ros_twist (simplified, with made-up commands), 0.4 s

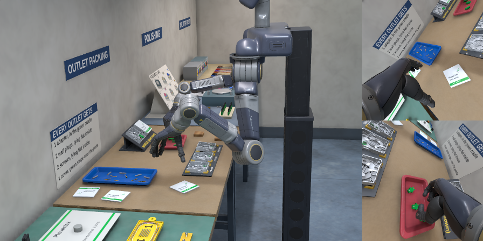R 470 -245 53, 0 1 -100, 43 90 1, 12, tips 17 27 106, 18 65 108, 6 43 74, -10 40 66, -21 39 60. L 354 359 165, 0 0 -100, -87 50 0, 96, tips 15 12 123, 21 -106 124, 4 -106 125, -13 -107 122, -28 -104 102. Base. Camera -10 1887 756, 20 -94 -28, -98 -19 -4

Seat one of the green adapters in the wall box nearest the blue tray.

right_twist: {linear: {x: 0.009, y: -0.021, z: -0.001}, angular: {x: -0.01, y: 0.00, z: -0.02}}
right_gripper: {position: 0.010}
right_thumb: {thumb_x: 0.000, thumb_y: 0.004, thumb_z: 0.000}
right_index: {index_x: -0.003, index_y: 0.005, index_z: 0.003}
right_middle: {middle_x: 0.001, middle_y: -0.002, middle_z: -0.002}
right_ring: {ring_x: 0.000, ring_y: 0.000, ring_z: 0.000}
right_little: {little_x: 0.000, little_y: 0.000, little_z: 0.000}
left_twist: {linear: {x: 0.000, y: 0.000, z: 0.000}, angular: {x: 0.00, y: 0.00, z: 0.00}}
left_gripper: {position: 0.096}
left_thumb: {thumb_x: 0.000, thumb_y: 0.000, thumb_z: 0.000}
left_index: {index_x: 0.000, index_y: 0.000, index_z: 0.000}
left_middle: {middle_x: 0.000, middle_y: 0.000, middle_z: 0.000}
left_ring: {ring_x: 0.000, ring_y: 0.000, ring_z: 0.000}
left_little: {little_x: 0.000, little_y: 0.000, little_z: 0.000}
cmd_vel: {linear: {x: 0.000, y: 0.000}, angular: {z: 0.000}}
